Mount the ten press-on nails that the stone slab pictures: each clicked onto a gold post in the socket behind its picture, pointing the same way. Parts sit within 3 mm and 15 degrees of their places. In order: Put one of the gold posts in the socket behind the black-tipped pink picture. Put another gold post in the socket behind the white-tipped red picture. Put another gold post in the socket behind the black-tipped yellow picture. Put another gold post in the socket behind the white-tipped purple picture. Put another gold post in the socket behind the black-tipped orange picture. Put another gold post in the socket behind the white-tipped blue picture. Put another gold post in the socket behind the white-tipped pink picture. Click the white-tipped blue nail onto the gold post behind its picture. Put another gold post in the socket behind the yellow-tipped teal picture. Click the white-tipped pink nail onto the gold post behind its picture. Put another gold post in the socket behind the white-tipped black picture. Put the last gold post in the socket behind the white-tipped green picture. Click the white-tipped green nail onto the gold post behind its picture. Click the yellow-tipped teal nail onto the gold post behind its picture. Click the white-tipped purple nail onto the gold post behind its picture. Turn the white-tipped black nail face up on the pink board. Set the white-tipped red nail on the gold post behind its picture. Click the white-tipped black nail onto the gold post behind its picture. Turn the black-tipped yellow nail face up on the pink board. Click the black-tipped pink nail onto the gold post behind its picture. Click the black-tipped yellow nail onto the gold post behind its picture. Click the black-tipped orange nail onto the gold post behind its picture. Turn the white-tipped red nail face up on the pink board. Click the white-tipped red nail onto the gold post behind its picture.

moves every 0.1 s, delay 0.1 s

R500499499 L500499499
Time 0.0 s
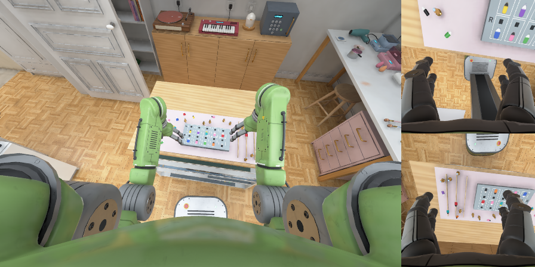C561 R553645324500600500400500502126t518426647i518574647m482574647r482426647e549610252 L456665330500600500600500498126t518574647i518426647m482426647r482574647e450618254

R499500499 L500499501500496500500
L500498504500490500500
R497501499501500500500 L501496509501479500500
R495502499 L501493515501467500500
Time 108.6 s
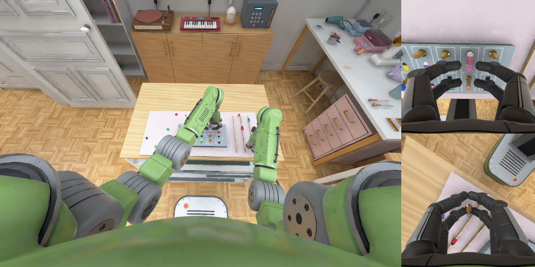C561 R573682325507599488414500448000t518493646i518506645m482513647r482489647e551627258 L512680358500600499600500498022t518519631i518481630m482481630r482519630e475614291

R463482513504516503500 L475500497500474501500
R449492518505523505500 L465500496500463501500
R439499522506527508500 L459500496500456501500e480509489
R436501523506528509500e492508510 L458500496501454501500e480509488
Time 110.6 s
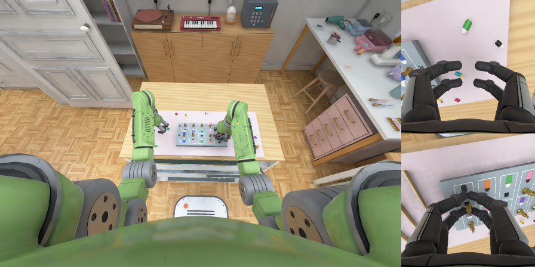C561 R527681343483598504403482515000t518493646i518506645m482513647r482489647e546631264 L435679353499600501402498519021t518518631i518482630m482482630r482518630e445628276

L459512496501455500500
Re500506502 L462522496501458500500e493503502
L471523497501467500500
L481516498501478500500
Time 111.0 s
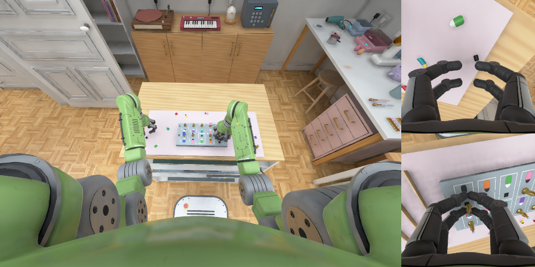C561 R527681343483598504403482515000t518493646i518506645m482513647r482489647e546632265 L417684351499600502412500452021t518518631i518482630m482482630r482518630e440630276

L491508498501489500500
L497502498
hold
hold
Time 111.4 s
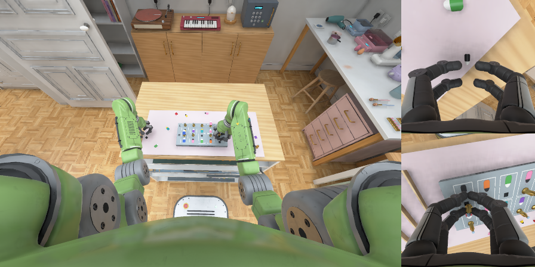C561 R527681343483598504403482515000t518493646i518506645m482513647r482489647e546632264 L413688351499600502420500440021t518518631i518482630m482482630r482518630e439630276

hold
hold
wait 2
R502499498 L502499499
hold
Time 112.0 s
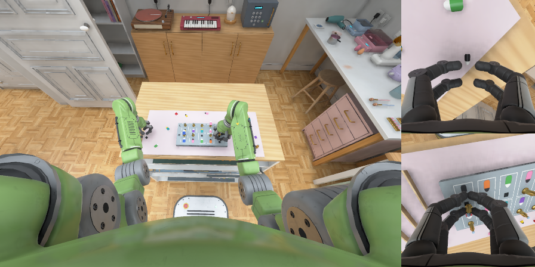C561 R527681343483598504403482515000t518493646i518506645m482513647r482489647e546632264 L414688351499600502420500440021t518518631i518482630m482482630r482518630e439630276

hold
hold
R501500499500501500500 L501511500500497500500
R501500498 L501521500500496500500
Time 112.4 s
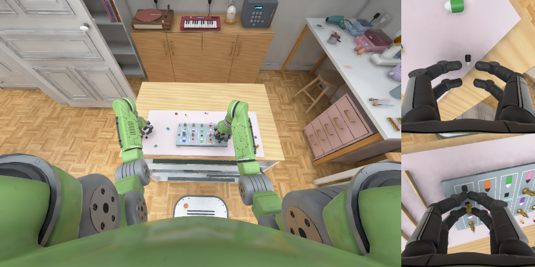C561 R527681343483598504403482516000t518493646i518506645m482513647r482489647e546632264 L414689351498600502421500439021t518518631i518482630m482482630r482518630e439631276

R501502498 L502521499500497500500
R500504498 L501511499
R501503497 L500504499501499500500
R503501496 Lt500498500i500502500m500502500r500497500
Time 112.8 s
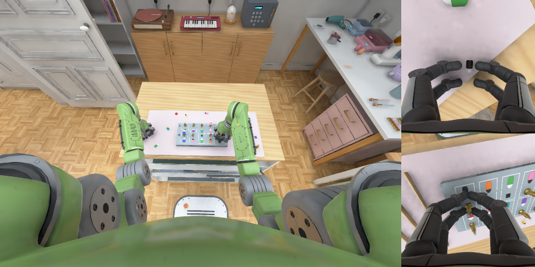C561 R527682342483598504403482516000t518493646i518506645m482513647r482489647e546633264 L414695351498600502423500437021t518518630i518482630m482482630r482518630e439632276

R504500495 L500502499t500496500i500504500m500505500r500495500
R503500496499500500500
R501500499494501496500 Lt500496500i500504500m500505500r500495500
R499500503489501492500 Li500504500m500505500r500495500
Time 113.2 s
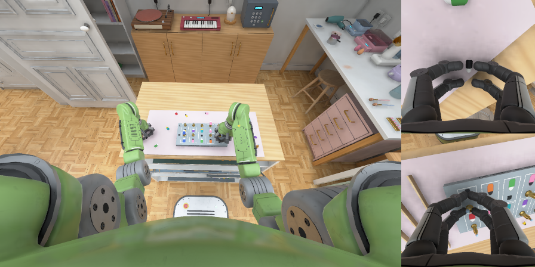C561 R528682341484599502403484517000t518493646i518506645m482514647r482491647e546632265 L414695352498600503423500436014t518515630i518485630m482487630r482513630e439632277

R497501505487501489500 Lt500497500i500504500m500505500r500495500
R496502505487501490500 Lt500497501i500504501m500505500r500495500
R497501504491501493500 Lt500497501i500504501m500505500r500495500
R498501503r500504498 Lt500496501i500504501m500505500r500495500
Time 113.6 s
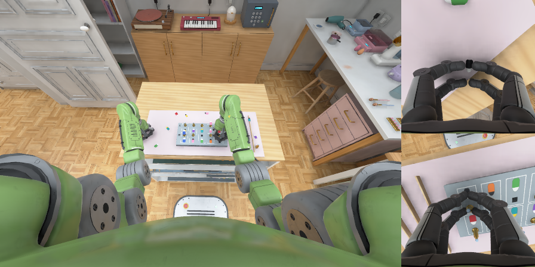C561 R527682343497599485402500520000t518493646i518506645m482514647r482491646e542627276 L414695351499600502423500436008t518512630i518488630m482492630r482507631e439632277

Li500504500
Lt500501500i500501500m500501499r500499499
Lt500499498i500504497m500504497r500496497
L501502498t500496497i500507496m500507495r500493495
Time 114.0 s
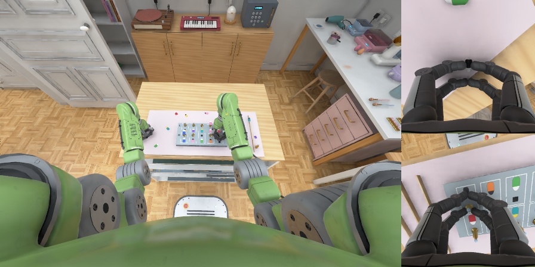C561 R527682343498599485402501520000t518493646i518506645m482513646r482491646e542626277 L414695352499600503423501436007t518512630i518489631m482493631r482507631e439632277

L501499497t500495498i500508496m500508495r500491495
L501496497r500492495
L501492498t500494498i500509496m500508496
L500490499t500494497r500492496
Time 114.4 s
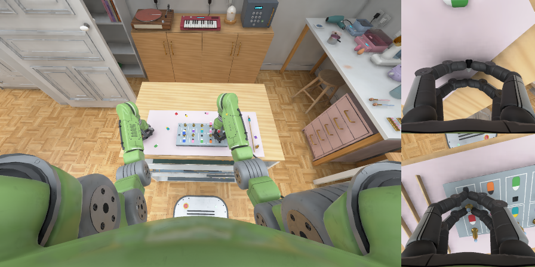C561 R527682343498599485402501520000t518493646i518506645m482513646r482491646e542626277 L414694351499600502423501436006t519512631i518490630m482494630r482506630e439632276

L500492499
Lt500497498i500505498m500510495r500490495
Lt500497499
hold
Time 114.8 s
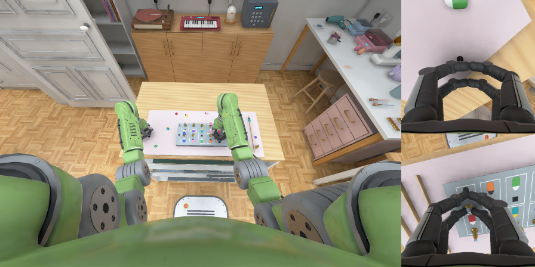C561 R527682343498599485402501520000t518493646i518506645m482513646r482491646e542626276 L414692351499600503423500436000t518508629i518495628m482494630r482505631e439631276

hold
Li500504498
R501499499 Lt500497498i500505498
Lt500499500i500500501m500506497r500494497
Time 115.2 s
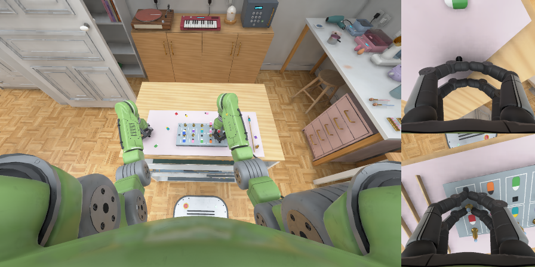C561 R527682343498599485402501520000t518493646i518506645m482513646r482491646e542626276 L414692351499600502423500436000t518507629i518495628m482494631r482505631e439631276

Lt500501500i500499501m500504498r500496498
R501500498
hold
Lt500498499i500503498m500506496r500494496
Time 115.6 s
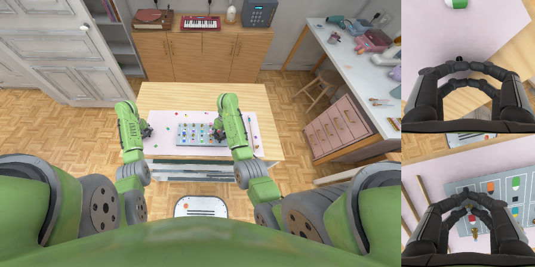C561 R527682343498599485402501520000t518493646i518506645m482513646r482491646e542626276 L414692351499600502423500436000t518509630i518494629m482494631r482506631e439631276

Lt500495498i500506497m500509494r500492494
Li500506497
Lt500497498i500504498m500507495r500493495
Lt500502500i500498500m500499498r500501498
Lt500509501i500489502m500488500r500512500
Lt500512502i500485502m500484501r500516501
Lt500510501
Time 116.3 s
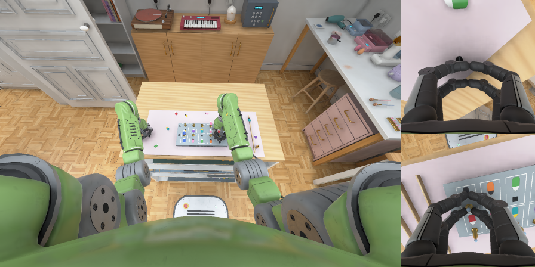C561 R527682343498599485402501520000t518493646i518506645m482513646r482491646e542626276 L414692351499600502423500436006t518512630i518490630m482489629r482511630e439631276

Lm500493501
Lr500502500
hold
L501498499r500499500
L501495499t500499500m500501500
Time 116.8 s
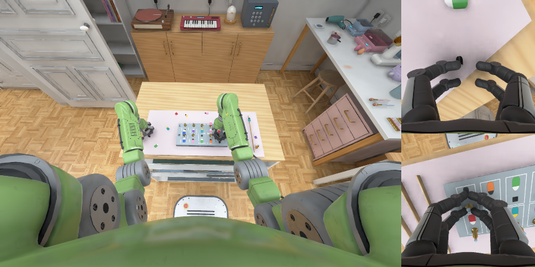C561 R527682343498599485402501520000t518493646i518506645m482513646r482491646e542626276 L414692351499600502423500436024t518520631i518480631m482479631r482521631e439631276

L501493499
L501492499
L500492499m500501500r500499500
L500492499
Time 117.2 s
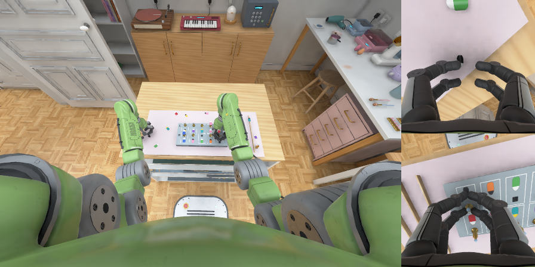C561 R527682343498599485402501520000t518493646i518506645m482513646r482491646e542626276 L414689351499600503423501436023t518519631i518480631m482480631r482520631e439631276

L501493499
hold
hold
hold
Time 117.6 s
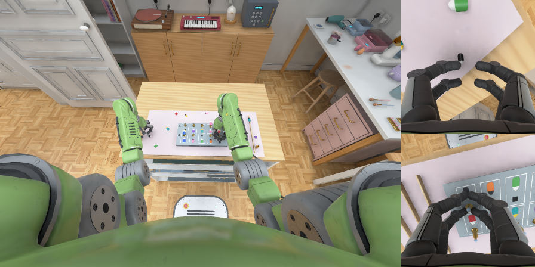C561 R527682343498599485402501520000t518493646i518506645m482513646r482491646e542626276 L414688351499600502423500436023t518519631i518480631m482480631r482520631e439631276

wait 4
Rt500501500i500498500r500503499
Rt500497500i500502500m500498499r500499499
Rt500492501i500508501m500502500r500494500
Rt500490501i500511501m500505501r500492501
Rm500505501r500492501
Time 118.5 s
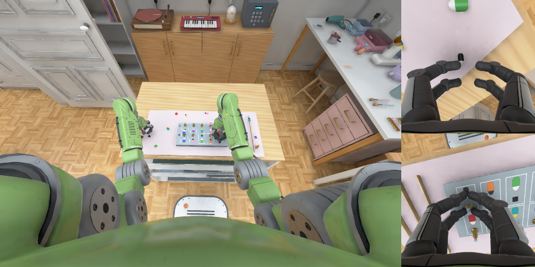C561 R527682343498599485402501520006t518488646i518510646m482514646r482489646e542626276 L414688351499600502423500436023t518519631i518480631m482480631r482520631e439631276

Rm500504500
Rm500503500r500498500 L500499499
Rm500501500
Rm500499500
